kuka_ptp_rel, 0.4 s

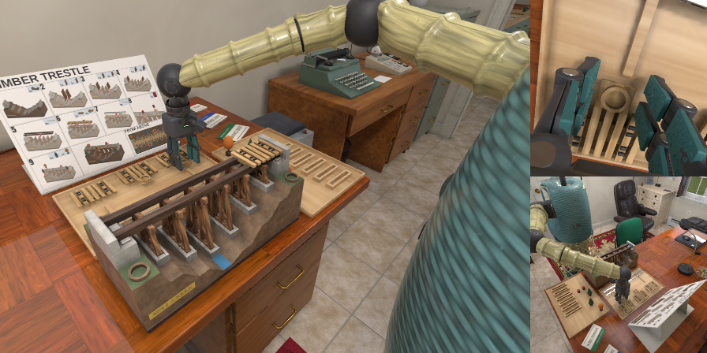R joints 98 11 64 74 -75 -69 -132, 851 63 39, 0 0 -100, -18 98 0, 47. Torso joints 587. Base. Camera 111 330 525, 64 -50 -58, -59 -81 4

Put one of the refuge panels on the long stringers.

PTP_REL {A1 -0.37, A2 -0.15, A3 -0.34, A4 -0.18, A5 -0.13, A6 0.48, A7 -0.01}
